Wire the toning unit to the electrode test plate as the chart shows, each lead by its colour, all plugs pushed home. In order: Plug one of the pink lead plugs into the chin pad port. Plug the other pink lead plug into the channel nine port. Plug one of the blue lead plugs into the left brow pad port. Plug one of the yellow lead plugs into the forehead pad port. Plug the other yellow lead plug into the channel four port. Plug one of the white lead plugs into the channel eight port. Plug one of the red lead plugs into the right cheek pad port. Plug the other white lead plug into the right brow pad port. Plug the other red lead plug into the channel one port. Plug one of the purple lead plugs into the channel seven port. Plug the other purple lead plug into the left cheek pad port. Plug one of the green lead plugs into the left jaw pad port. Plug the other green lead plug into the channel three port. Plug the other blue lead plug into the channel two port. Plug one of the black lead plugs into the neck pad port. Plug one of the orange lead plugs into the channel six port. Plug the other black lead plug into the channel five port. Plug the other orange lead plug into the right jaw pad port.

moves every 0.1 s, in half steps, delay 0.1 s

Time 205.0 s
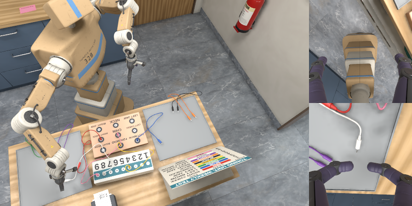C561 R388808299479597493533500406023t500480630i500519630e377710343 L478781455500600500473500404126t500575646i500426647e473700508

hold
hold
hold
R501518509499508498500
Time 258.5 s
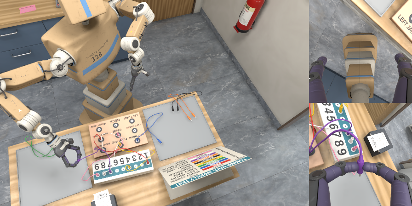C561 R420778316561567458483459410005t500489629i500510630e337704375 L486781442500600500450500414126t500575646i500426647e495700494

R613500535491500470500
R603498556494500473500
R589500578496500473500
R578500594499498474500t500511493i500481487
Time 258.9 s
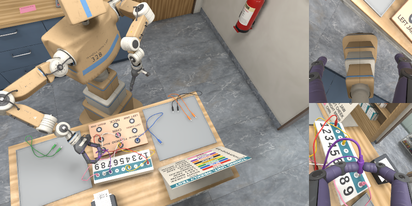C561 R445778322574550455474459413005t500489629i500511630e343718366 L486781442500600500450500414126t500575646i500426647e495699494

R571500602502498477500t500509495i500483490
R568498604503500479500t500511493i500481488
R565498603504500481500t500508496i500486492
R564498602507498481500t500506496i500489493
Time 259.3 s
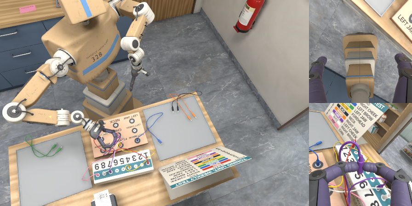C561 R462778343582536455468465412005t500489629i500510630e352733360 L486781442500600500450500414126t500575646i500426647e495699494

R567504602509498482500
R564514599512500482500t500508495i500486491
R554540587515502483500t500507496i500489493
R539574565516502484500t500508496i500487492
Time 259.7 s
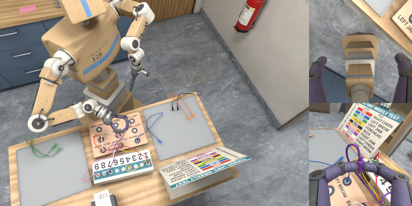C561 R477780365586529459465476409006t500488629i500510630e368760361 L486781442500600500450500414126t500575646i500426647e495699494

R524594542518502483500t500509494i500484490
R508594519518502483500t500511493i500482488
R499582506515502487500t500512492i500481487
R498566504512500492500t500513491i500479485
